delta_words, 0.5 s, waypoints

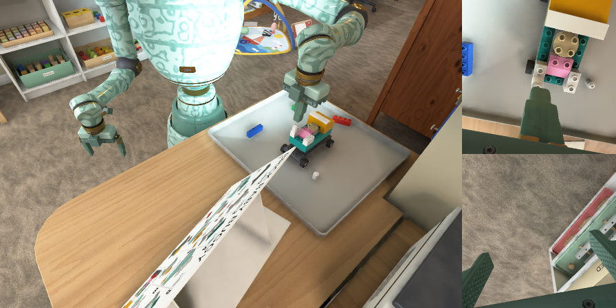R -451 763 694, 0 100 0, 100 0 -2, 110. L 195 506 602, 0 100 -1, 65 -1 -76, 0. Base. Camera 1440, 1 74 67, 100 -1 0

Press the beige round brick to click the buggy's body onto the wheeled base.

R right 0 L right 32 down 6 away 6 B500500500
